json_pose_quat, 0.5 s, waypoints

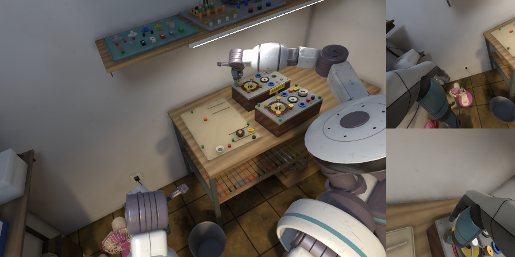R 896 -462 140, 0 0 -100, 44 -90 0, 17, tips 21 31 154, 23 83 155, 9 54 93. L 514 457 292, 0 0 -100, -100 0 0, 119, tips 21 14 152, 30 -130 154, 6 -130 154. Base. Camera 131 503 944, 59 -42 -69, -69 -71 -16
{"right": {"position": [0.896, -0.462, 0.140], "rotation": [0.002, -0.974, -0.228, 0.001], "gripper": 0.017, "thumb": [0.021, 0.031, 0.154], "index": [0.023, 0.083, 0.155], "middle": [0.009, 0.054, 0.093]}, "left": {"position": [0.514, 0.457, 0.292], "rotation": [0.000, 0.707, -0.707, -0.001], "gripper": 0.119, "thumb": [0.021, 0.014, 0.152], "index": [0.030, -0.130, 0.154], "middle": [0.006, -0.130, 0.154]}, "base": [0.000, 0.000, 0.000]}

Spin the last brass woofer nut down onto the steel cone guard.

{"right": {"position": [0.867, -0.482, 0.141], "rotation": [0.000, -0.974, -0.227, -0.002], "gripper": 0.015, "thumb": [0.022, 0.033, 0.153], "index": [0.022, 0.083, 0.154]}, "left": {"position": [0.513, 0.456, 0.293]}, "base": [0.000, 0.000, -0.001]}
